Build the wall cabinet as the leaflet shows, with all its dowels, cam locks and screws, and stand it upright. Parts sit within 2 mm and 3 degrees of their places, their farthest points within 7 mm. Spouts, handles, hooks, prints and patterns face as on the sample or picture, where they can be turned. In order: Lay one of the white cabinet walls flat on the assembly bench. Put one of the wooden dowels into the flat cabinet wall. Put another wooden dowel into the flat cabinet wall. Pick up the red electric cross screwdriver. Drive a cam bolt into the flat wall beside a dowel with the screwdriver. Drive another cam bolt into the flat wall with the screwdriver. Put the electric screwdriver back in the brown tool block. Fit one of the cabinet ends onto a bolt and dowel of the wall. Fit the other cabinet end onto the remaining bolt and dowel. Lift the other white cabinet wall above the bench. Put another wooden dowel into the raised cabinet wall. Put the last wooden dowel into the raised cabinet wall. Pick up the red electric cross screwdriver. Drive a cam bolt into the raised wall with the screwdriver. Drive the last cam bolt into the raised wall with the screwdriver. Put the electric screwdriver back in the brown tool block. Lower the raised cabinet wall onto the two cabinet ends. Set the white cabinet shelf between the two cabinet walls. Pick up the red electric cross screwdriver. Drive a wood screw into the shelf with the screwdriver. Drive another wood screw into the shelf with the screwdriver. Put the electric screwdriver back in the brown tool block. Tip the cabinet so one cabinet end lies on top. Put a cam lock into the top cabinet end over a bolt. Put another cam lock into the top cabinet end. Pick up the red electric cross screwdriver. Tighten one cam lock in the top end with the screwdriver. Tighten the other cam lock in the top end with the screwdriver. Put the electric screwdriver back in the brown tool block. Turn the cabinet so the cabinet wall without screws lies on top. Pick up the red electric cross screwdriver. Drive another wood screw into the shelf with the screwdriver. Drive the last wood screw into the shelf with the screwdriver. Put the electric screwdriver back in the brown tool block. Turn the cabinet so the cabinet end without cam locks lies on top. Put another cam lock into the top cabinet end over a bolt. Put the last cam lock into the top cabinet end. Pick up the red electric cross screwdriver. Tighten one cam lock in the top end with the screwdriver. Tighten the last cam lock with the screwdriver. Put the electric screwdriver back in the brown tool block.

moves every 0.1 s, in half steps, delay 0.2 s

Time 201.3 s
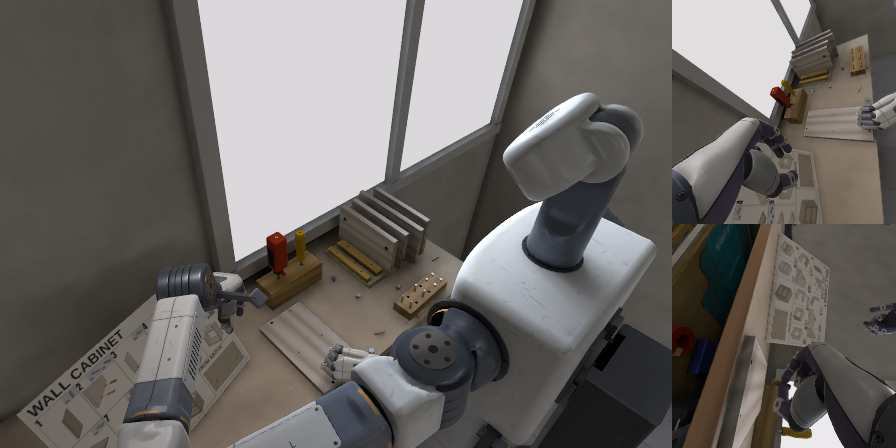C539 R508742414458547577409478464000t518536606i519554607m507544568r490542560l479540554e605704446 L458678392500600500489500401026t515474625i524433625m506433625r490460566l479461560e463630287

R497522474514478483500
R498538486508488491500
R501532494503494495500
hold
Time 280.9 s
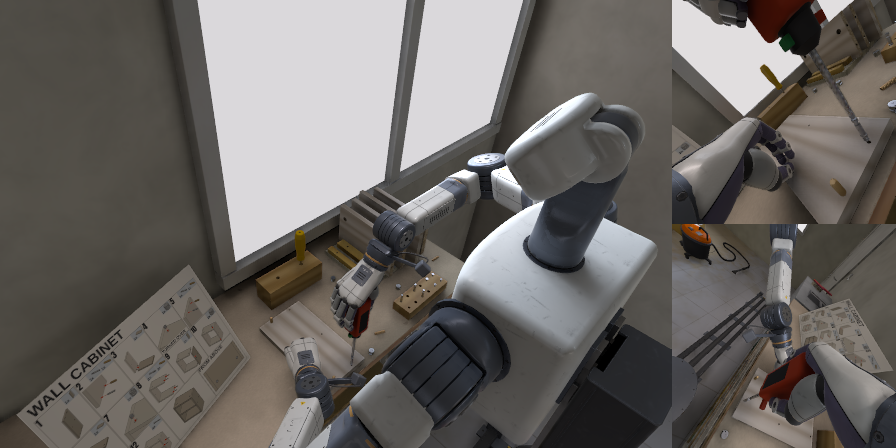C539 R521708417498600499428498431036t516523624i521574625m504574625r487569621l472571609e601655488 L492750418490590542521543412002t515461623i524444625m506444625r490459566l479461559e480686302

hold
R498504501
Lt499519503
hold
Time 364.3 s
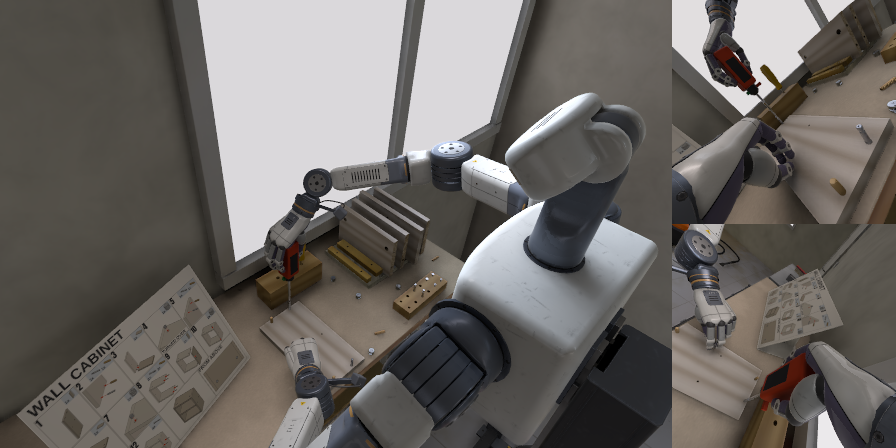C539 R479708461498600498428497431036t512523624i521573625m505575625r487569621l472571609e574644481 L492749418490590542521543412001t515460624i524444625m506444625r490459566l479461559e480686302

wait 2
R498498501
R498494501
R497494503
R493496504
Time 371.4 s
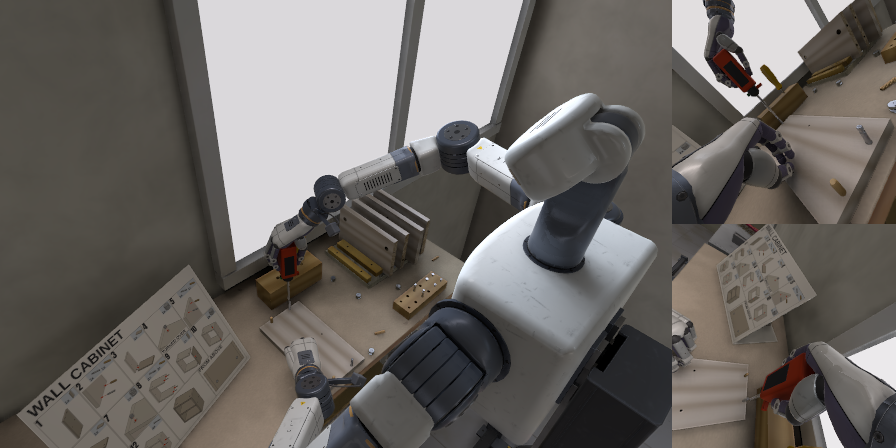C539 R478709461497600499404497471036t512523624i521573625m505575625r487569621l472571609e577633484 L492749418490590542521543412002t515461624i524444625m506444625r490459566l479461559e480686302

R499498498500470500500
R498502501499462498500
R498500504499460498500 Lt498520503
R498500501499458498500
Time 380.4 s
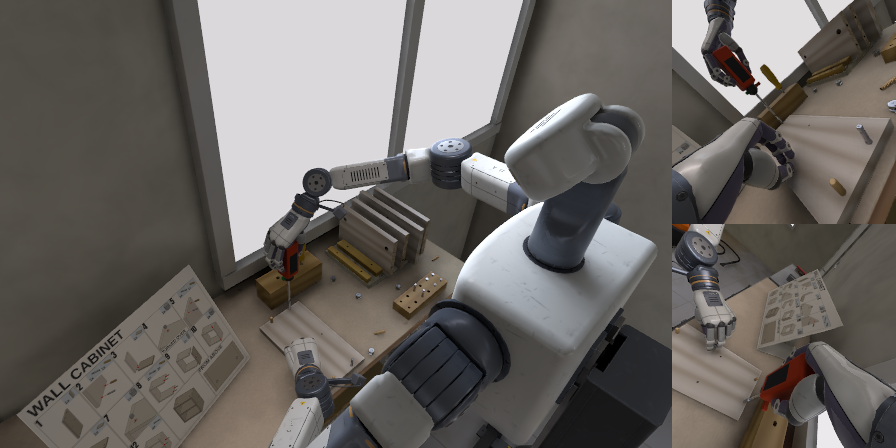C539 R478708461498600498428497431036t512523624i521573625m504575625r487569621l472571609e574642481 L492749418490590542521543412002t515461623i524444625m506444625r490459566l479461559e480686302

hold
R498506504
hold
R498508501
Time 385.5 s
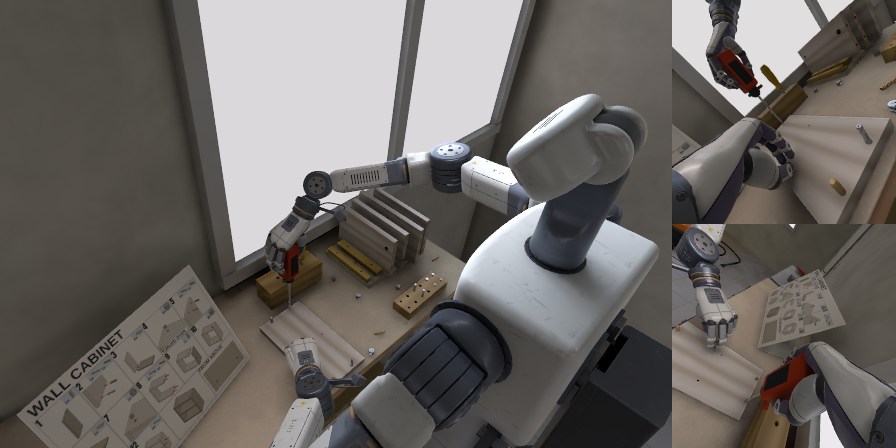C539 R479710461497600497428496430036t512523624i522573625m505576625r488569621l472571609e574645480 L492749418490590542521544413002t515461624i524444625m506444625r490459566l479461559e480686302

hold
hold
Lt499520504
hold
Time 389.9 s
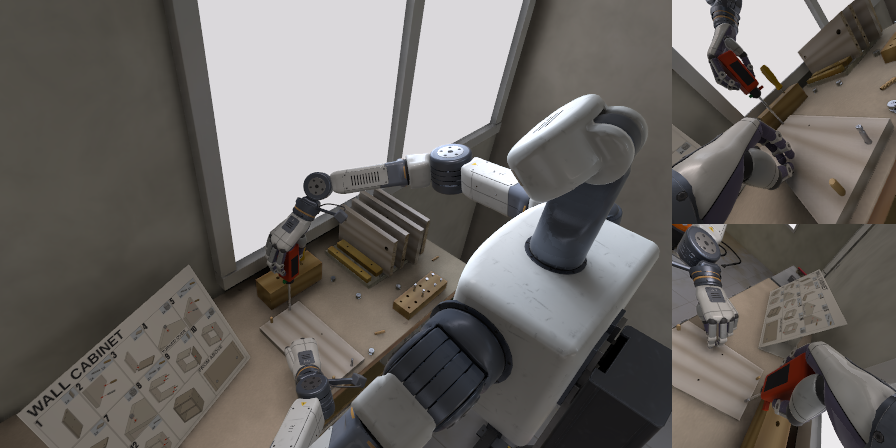C539 R479711461497600497429495430036t511523624i522573625m505576625r488569621l472571609e574645480 L492749418490590542521544413002t515461624i524444625m506444625r490459566l479461559e480686302

R498504504500500500500
R498500501
R498496501
R497492500 Lt499520503
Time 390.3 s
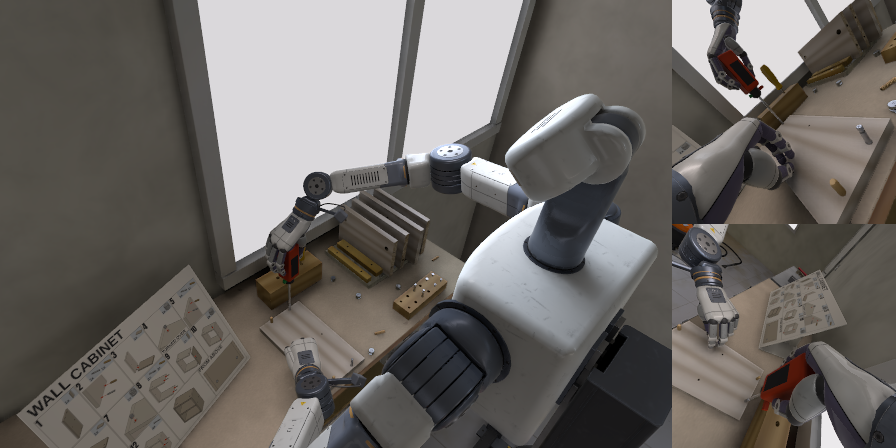C539 R479711461497600497429495429036t511523624i522573625m505576625r488569621l472571609e574645480 L492749418490590542521543413002t515461624i524444625m506444625r490459566l479461559e480686302

R496484501
R496474501e501478504
R498468501
R498470501
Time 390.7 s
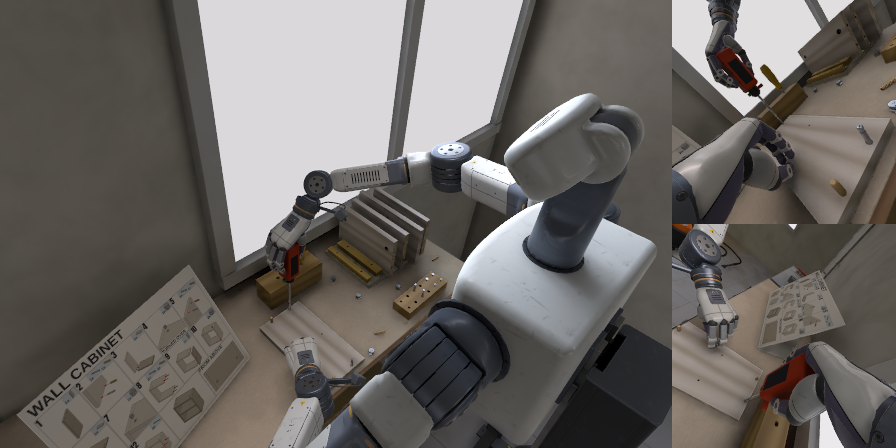C539 R479709461497600497429496430036t513523624i522573625m505575625r488569621l472571609e574645481 L492749418490590542521543412002t515461623i524444625m506444625r490459566l479461559e480686302

R497480500
R497492500 Lt499519504
Rt504533488
hold
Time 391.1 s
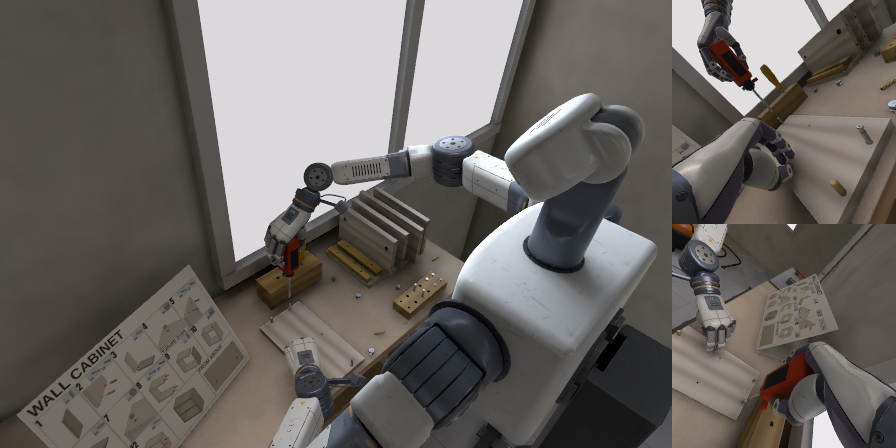C539 R479704461497600497429496430036t514523624i522573625m505575625r488569621l472571609e575641482 L492749418490590542521543412002t515462623i524444625m506444625r490459566l479461559e480686302

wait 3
R497500503
hold
Rt503533488
R498500501
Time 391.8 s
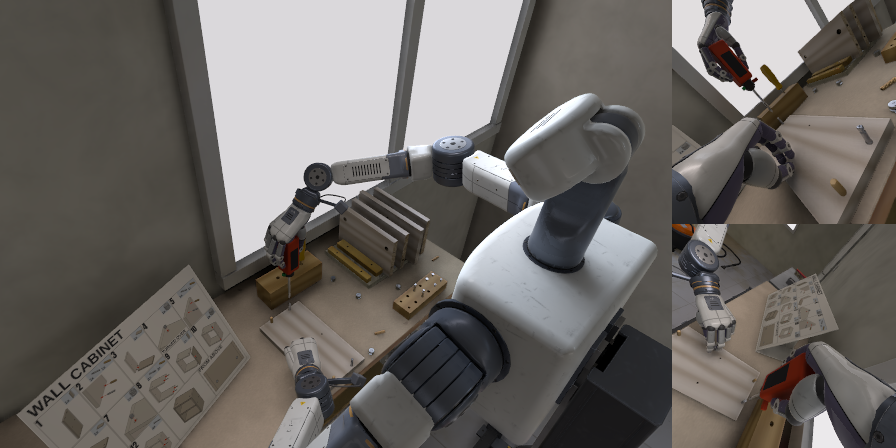C539 R479704461497600497429496430036t513523624i522573625m505575625r488569621l472571609e575641482 L492749418490590542521543412002t515461624i524444625m506444625r490459566l479461559e480686302

hold
hold
R492496509500514500500
R488492517500530500500
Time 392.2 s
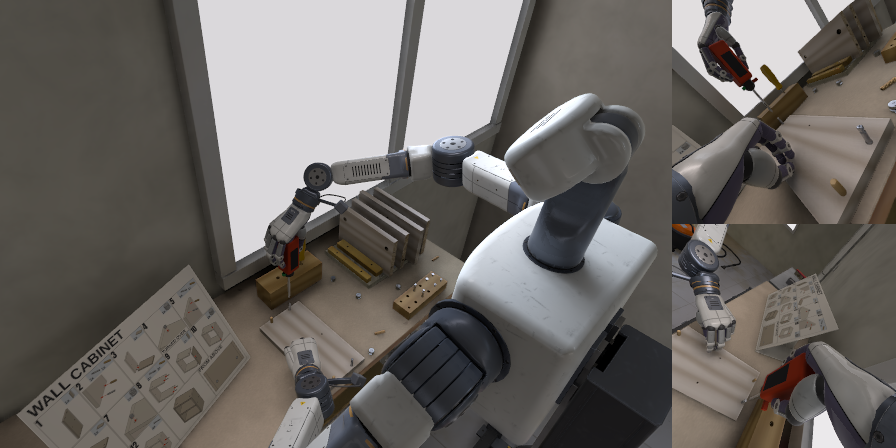C539 R479704461497600497429496430036t512523624i522573625m505575625r488569621l472571609e575641482 L492749418490590542521543412002t515461624i524444625m506444625r490459566l479461559e480686302

R486486524500538500500
R486486524500538500500e508468509
R484486524500538500500e502464506
R482486523500538500500e501462504
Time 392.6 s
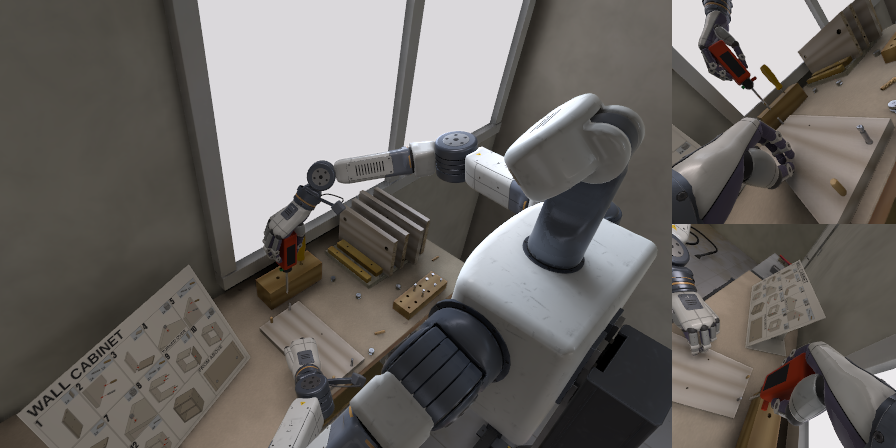C539 R477702464496600498417496445036t512523624i522573625m505575625r488569621l472571609e576639483 L492749418490590542521543412002t515461624i524444625m506444625r490459566l479461559e480686302

R485488523502538499500e500464503
R485488523502538499500e494458499 Lt498519503
R484486524500538500500e492458496
R482486523500538500500e488452492
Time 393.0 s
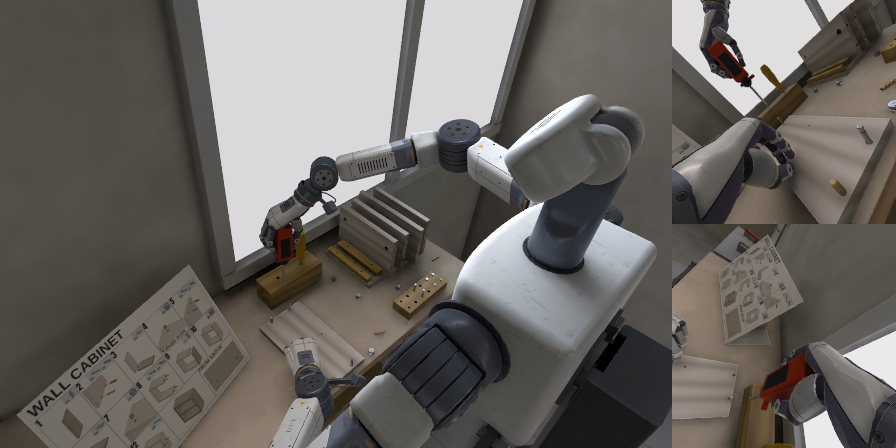C539 R474700469497600499405496468036t512523624i522573625m505575625r488569621l472571609e577632484 L492749418490590542521543412001t515461624i524444625m506444625r490459566l479461559e480686302

R485488523500538500500e483450488
R484488521502538499500e480454485
R485488523500540497500t503533488e477456482
R484490521500538497500e475462479
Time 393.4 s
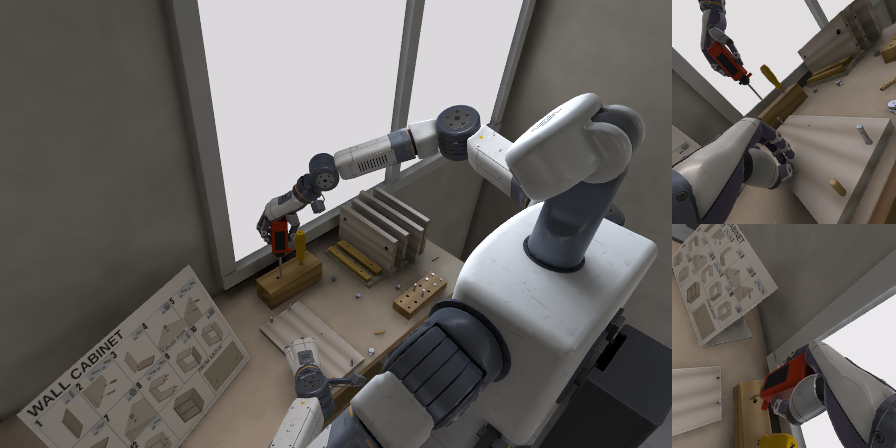C539 R472698473496600500400496493036t512523624i522573625m505575625r488569621l472571609e574623482 L492749418490590542521543412002t515461624i524444625m506444625r490459566l479461559e480686302

R485498520500532500500e480474483
R489508515500524500500e484498490
R494510508e492506496
Re496502498
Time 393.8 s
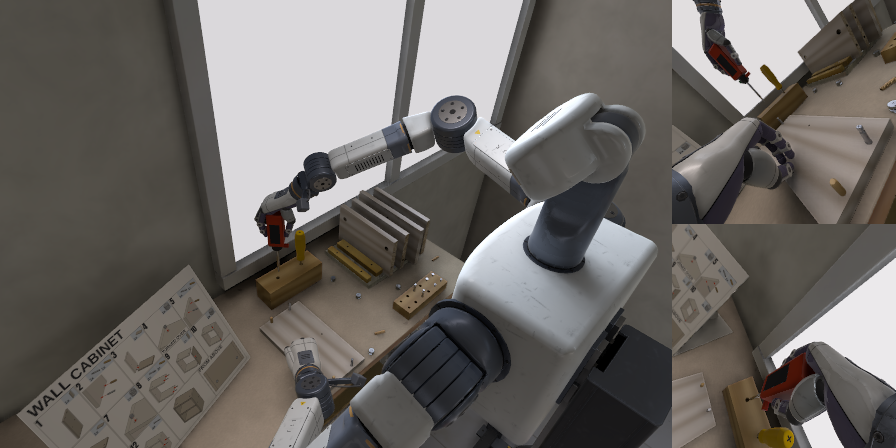C539 R469697477498600501401497517036t512523624i521573625m505575625r488569621l472571609e570616479 L492749418490590542521543412001t515461624i524444625m506444625r490459566l479461559e480686302

hold
Lt499519503
hold
hold
R494508502
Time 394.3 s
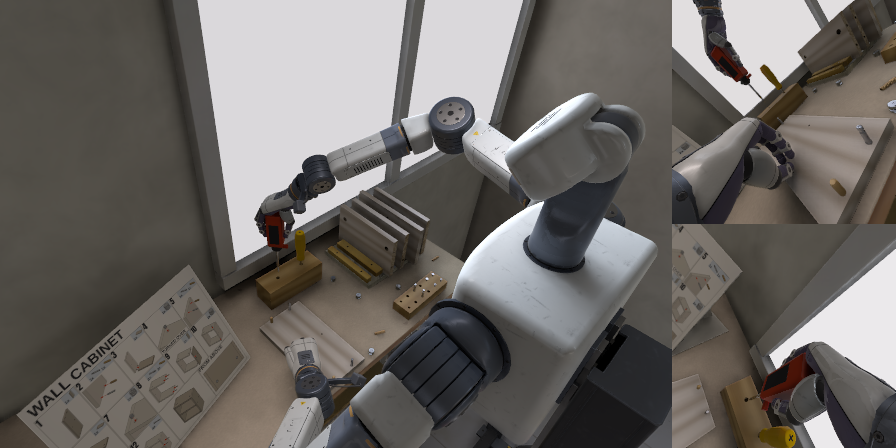C539 R469698477498600501402498520036t512523624i521573625m505575625r488569621l472571609e569617478 L492749418490590542521543412002t515461624i524444625m506444625r490459566l479461559e480686302

R491514502e498520501
R493520501e500526503
R496520501e501528504
R498516501e504522505
R500512503e501520504
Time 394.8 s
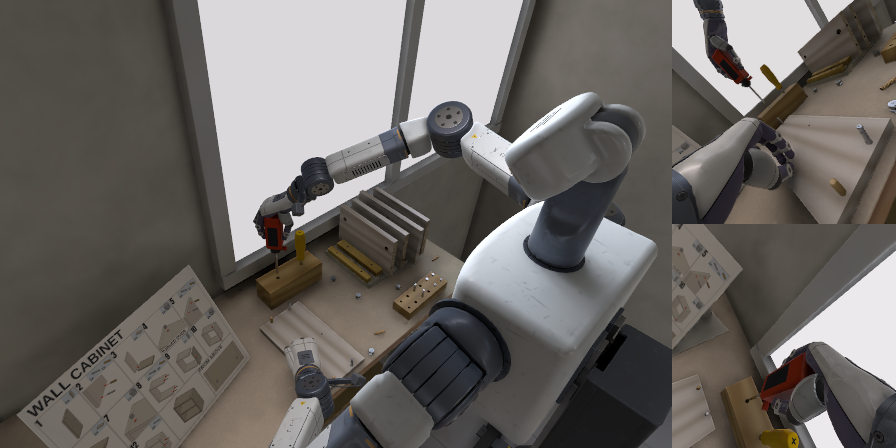C539 R468700477498600501402498520036t512523624i521573625m505575625r488569621l472571609e569620478 L492749418490590542521543412002t515461624i524444625m506444625r490459566l479461559e480686302

R498508501e507518505
R498508501e504520505
R497506500e501510502
hold
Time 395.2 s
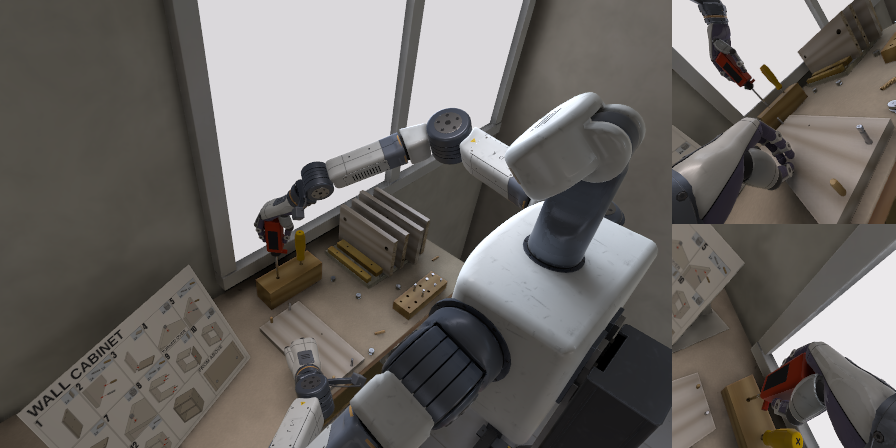C539 R468703478498600501402498520036t512523624i521573625m505575625r487569621l472571609e569624479 L492749418490590542521543412002t515461624i524444625m506444625r490459566l479461559e480686302

R497502500
hold
Lt499518504
hold
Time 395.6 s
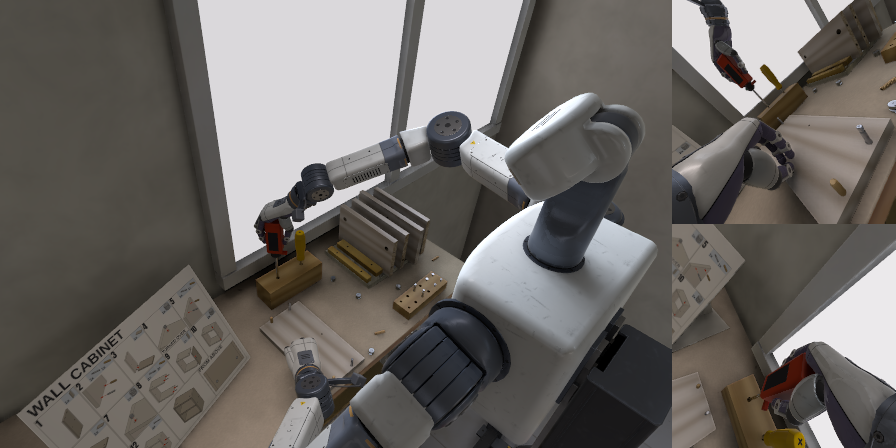C539 R468704478498600501402498520036t512523624i521573625m505575625r488569621l472571609e570626479 L492749418490590542521543412002t515461624i524444625m506444625r490459566l479461559e480686302

hold
R498504501
R498510501
R498516501
R497520503
R497528503
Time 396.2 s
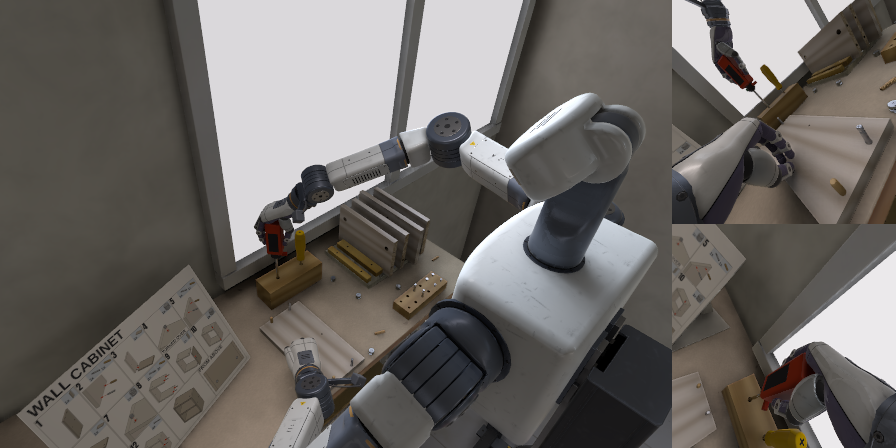C539 R468705477498600501402498520036t512523624i521573625m505575625r488569621l472571609e569626479 L492749418490590542521543412001t515460624i524444625m506444625r490459566l479461559e480686302

R497536503
R498540501
R498540501
R497536503t502533488 Lt498519503
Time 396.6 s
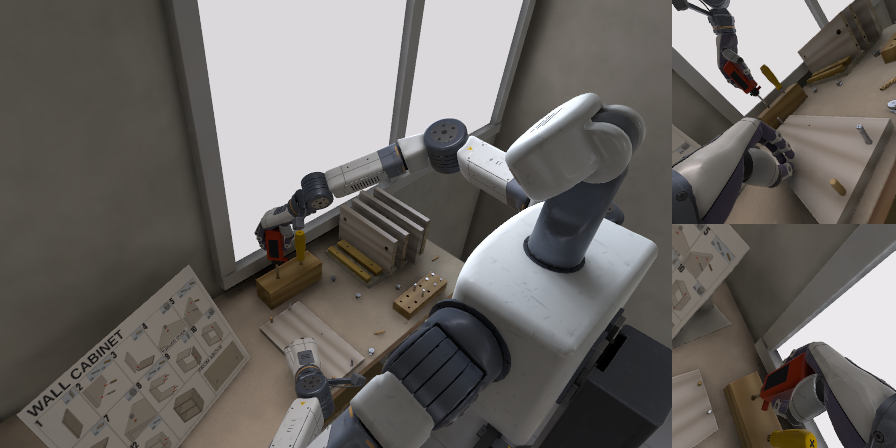C539 R468711477498600501402498520036t512523624i521573625m505575625r488569621l472571609e569630479 L492749418490590542521543412001t515460624i524444625m506444625r490459566l479461559e480686302

R497528503
R497520503
R497514503
R497510503 Lt498520502
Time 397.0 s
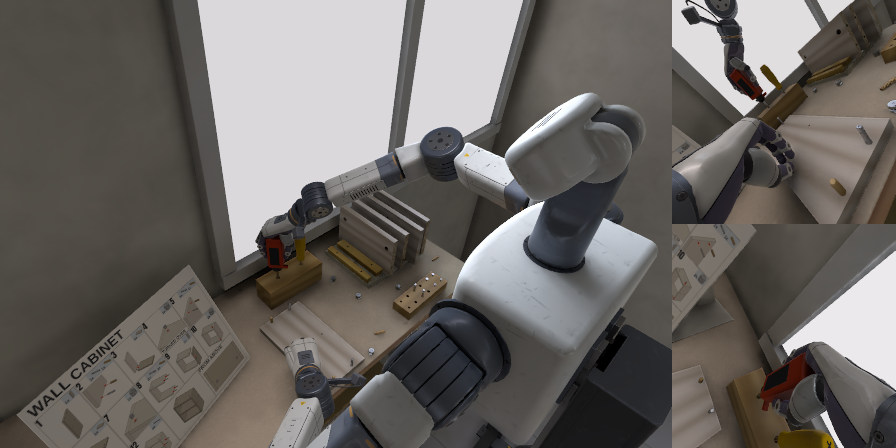C539 R468717477498600500402498520036t511523624i521573625m505575625r487569621l472571609e568634478 L492749418490590542521543412001t515460624i524444625m506444625r490459566l479461559e480686302

hold
hold
hold
R498500501
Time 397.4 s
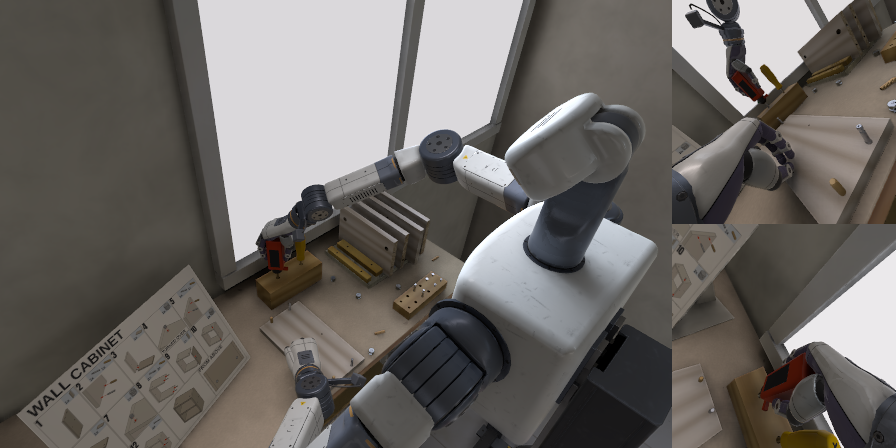C539 R468719478498600500402498520036t511523624i522573625m505575625r487569621l472571609e567636478 L492750418490590542521543412002t515461623i524444625m506444625r490459566l479461559e480686302

Lt499519504
hold
R497502503t501517496i500491499m500493499 Lt499518504
Rt501500500i500499500m500499500
Rt500498500i500502500m500502500r500502500l500502500
Rt500497500i500504500m500504500r500505500l500505500
Rt500488500i500511500m500511500r500513500l500513500
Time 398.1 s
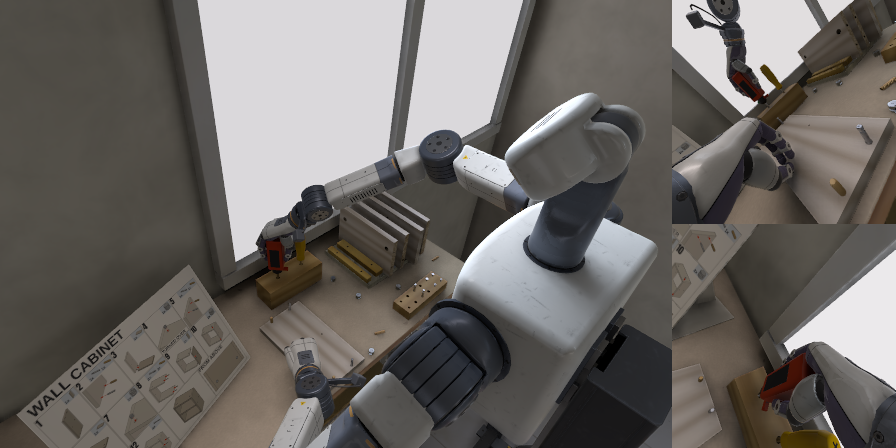C539 R468719478498600500402498520038t511522624i522574625m505576626r488569621l472571609e567636477 L492749418490590542521543412002t515461623i524444625m506444625r490459566l479461559e480686302

Rt502487500i499513500m500509500r500513500l501510500
Rt503490500i499509500m499503500
Rt503498500i499500500l500504500
Ri500496500 Lt499518504
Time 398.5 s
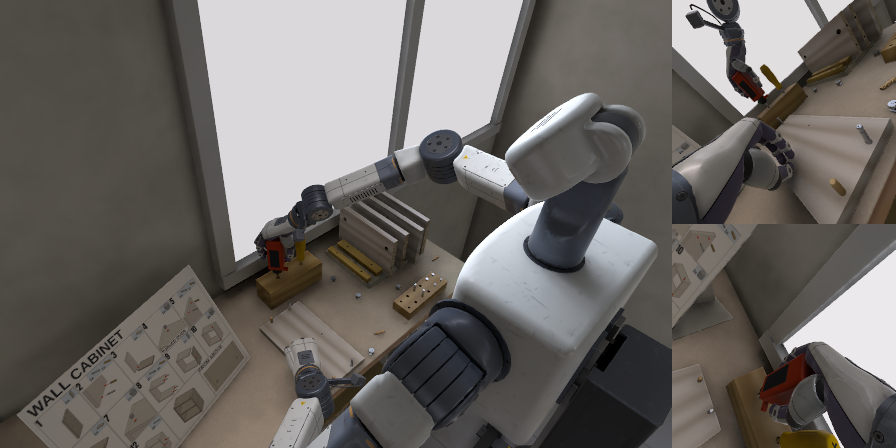C539 R468719478498600501402498520058t512511624i522584626m505585626r487580622l472582609e567636478 L492750418490590542521543412002t515461623i524444625m506444625r490459566l479461559e480686302

Rt501502500m500499499
hold
hold
R498470501e501472504
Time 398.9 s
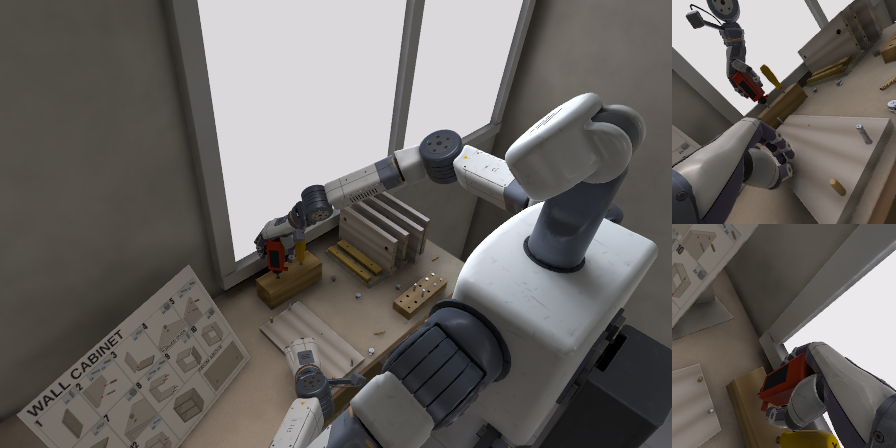C539 R468719478498600501402498520059t515510624i521583625m504583625r487584621l472586609e567636478 L492749418490590542521543412001t515461624i524444625m506444625r490459566l479461559e480686302

R498434501
R497402503
R497398500
R498412501e514446507 Lt499519503
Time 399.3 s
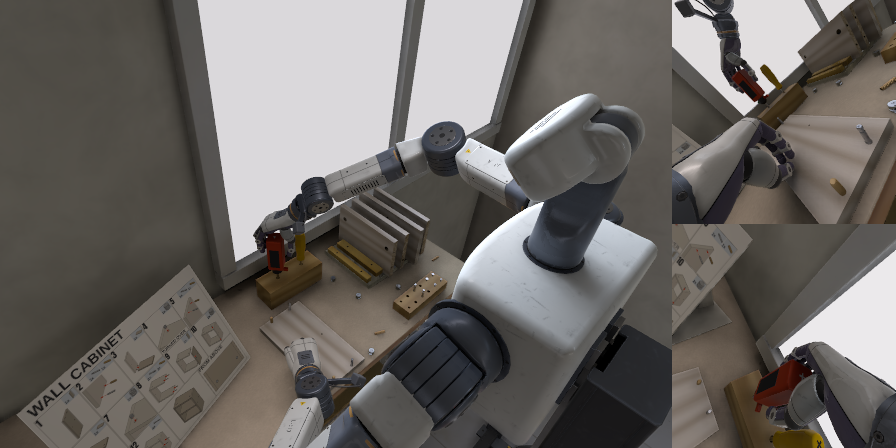C539 R468711478498600501402498520059t515510624i521583625m504583625r487584621l472586609e568631478 L492749418490590542521543412001t515460624i524444625m506444625r490459566l479461559e480686302

R498436501
R497466503
Lt499519503
hold
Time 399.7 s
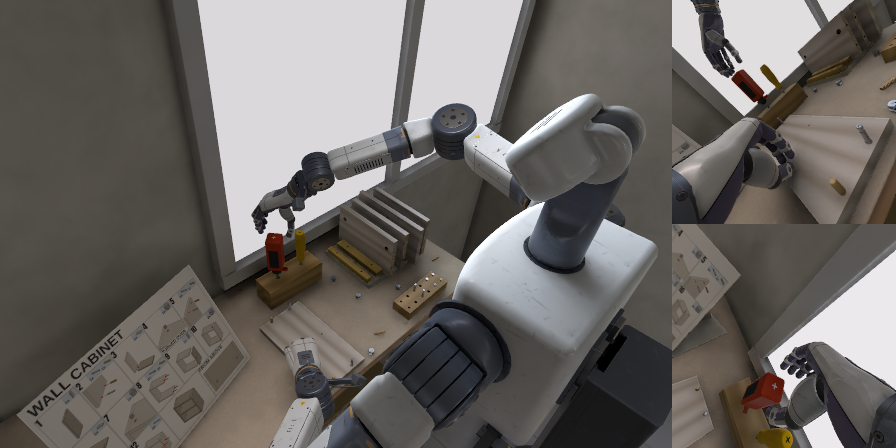C539 R468695477498600501402498520059t515510624i521583625m504583625r487584621l472586609e571621480 L492749418490590542521543412001t515461624i524444625m506444625r490459566l479461559e480686302

Lt499520504
hold
Ri500501500
Rt500495501i501507501m500504501r500494499l500498500
Rt500487501i502514501m501511501r501474489l502482499
Rt500481500i502516500m502518501r502458465l506460485
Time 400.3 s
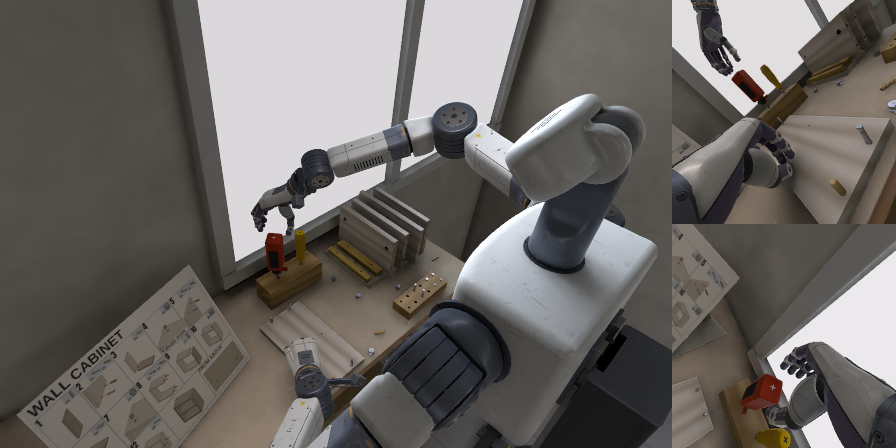C539 R468694477498600501402498520059t515510624i521584626m504584625r487584621l472586609e571621480 L492749418490590542521543412001t515461624i524444625m506444625r490459566l479461559e480686302

Rt501484498i502514498m502518500r502466451l506456461 Lt499520503
Ri501508498l504473456
Rt500496499m501505499l500494470
Rl500501487
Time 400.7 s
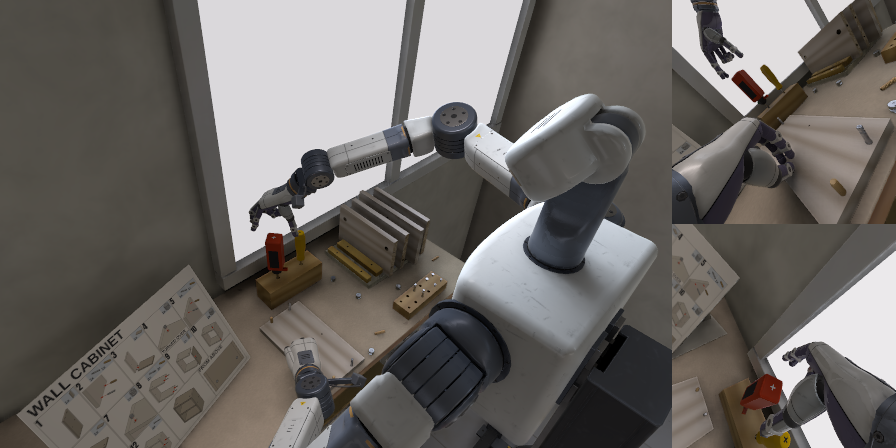C539 R468694477498600501402498520096t515490624i524603625m506603626r489540579l478539582e571621480 L492749418490590542521543412001t515461624i524444625m506444625r490459566l479461559e480686302

Rr500500498l500501496
R505488506500494500500t500511501i500488501m500489500r500501496l501501497
R518460516500484500500
R540450529500472500500t500514501i500488500m500489500r500500498 Lt498520503
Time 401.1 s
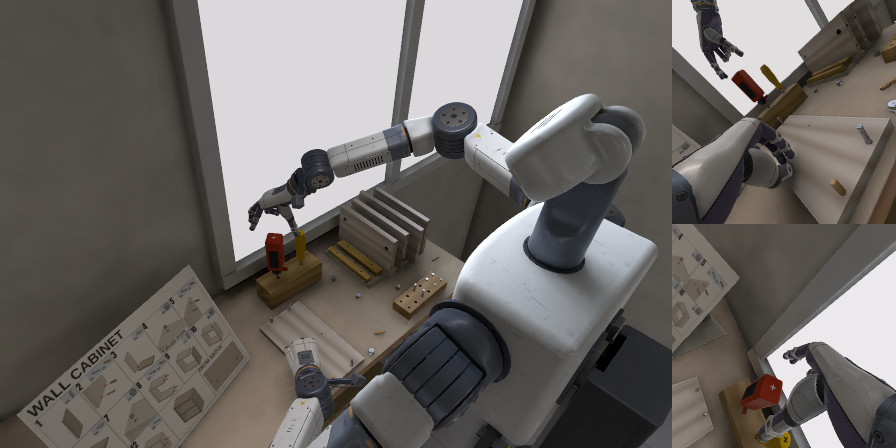C539 R468694477498600501402498520096t515488623i524605625m506606625r490540569l478539561e571621480 L492749418490590542521543412001t515461624i524444625m506444625r490459566l479461559e480686302

R563462544499464498500t500512500i500490500m500489500
R582492554500460497500t500512500i500489500m500488500e583522540
R591520559499460498500t500512500i500489500m500488500e586540538
R595538561499460498500t500511500i500489500m500488500e584550532
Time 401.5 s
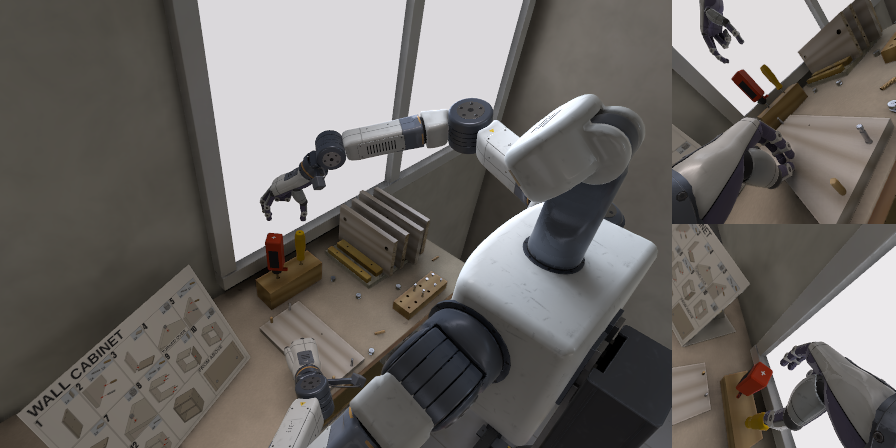C539 R478686483498600501400498501068t515506625i524587626m506589626r490540566l479539560e581620485 L492749418490590542521543412001t515461624i524444625m506444625r490459566l479461559e480686302

R597546563499460498500t500510500i500488500m500488500e580556524
R595544564502462499500t500509500i500488500m500487500e571550516
R595546564502462499500t500509500i500494500m500494500e566546510
R596546566502462499500t500503500i500496500m500495500e555540506
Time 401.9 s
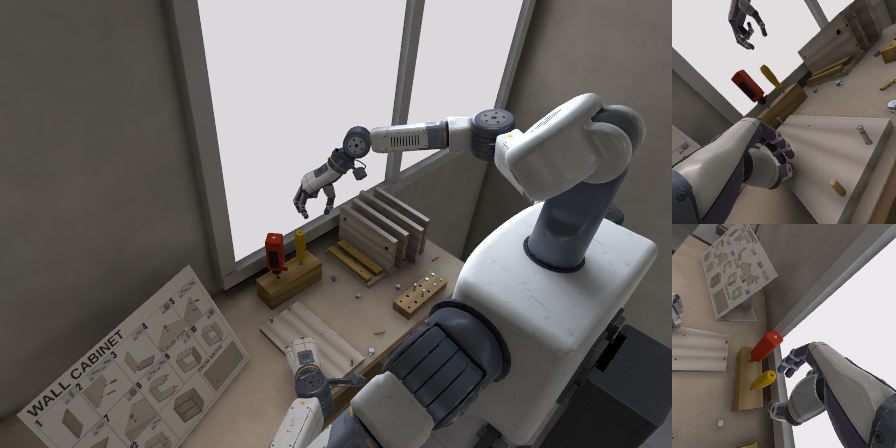C539 R497692495498600500403498474039t515519625i524573626m506574626r490540566l479539560e597629492 L492749418490590542521543412002t515461624i524444625m506444625r490459566l479461559e480686302

R597548563500462497500t500504500e547538503
R597544563500462497500t500506499i500495499m500495499r500500499l500500499e535528502
R595544561499462498500t500501500i500499500m500499500 Lt499520503
R583538556500466500500t500501500
